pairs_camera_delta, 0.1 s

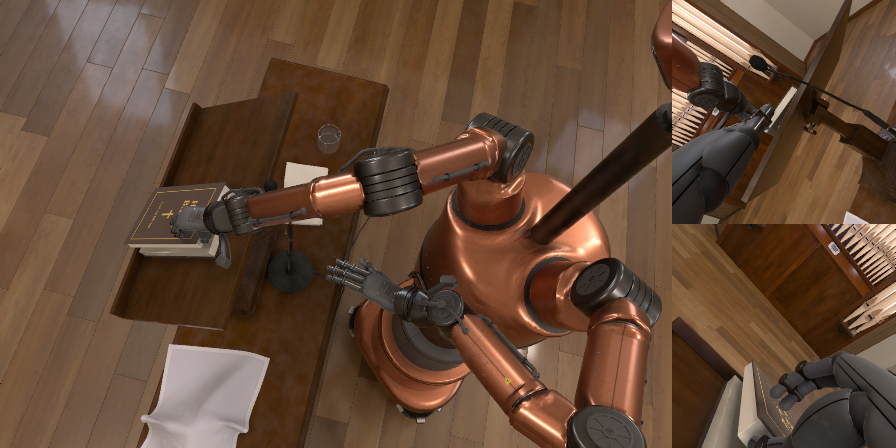R -305 26 1207, -19 38 91, -94 -33 -6, 33, tips 13 16 105, 20 62 105, 5 62 105, -8 34 56. L 59 138 1134, -33 30 90, 79 61 8, 26, tips 47 -87 62, 23 -122 80, 3 -129 86, -15 -121 81. Camera 2467, 7 -37 -93

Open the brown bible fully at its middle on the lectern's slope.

R: position x=-5 y=-2 z=+0 rotation rx=-0.3 ry=-0.1 rz=+0.6 grip=-15 thumb thumb_x=+1 thumb_y=+13 thumb_z=-3 index index_x=+0 index_y=+0 index_z=+0 middle middle_x=+0 middle_y=+1 middle_z=+0 ring ring_x=+0 ring_y=+0 ring_z=+0 | L: position x=-2 y=+0 z=+0 rotation rx=+0.0 ry=+0.1 rz=+0.0 grip=+1 thumb thumb_x=-1 thumb_y=+0 thumb_z=+0 index index_x=+0 index_y=+0 index_z=+0 middle middle_x=+0 middle_y=+0 middle_z=+0 ring ring_x=+0 ring_y=+0 ring_z=+0
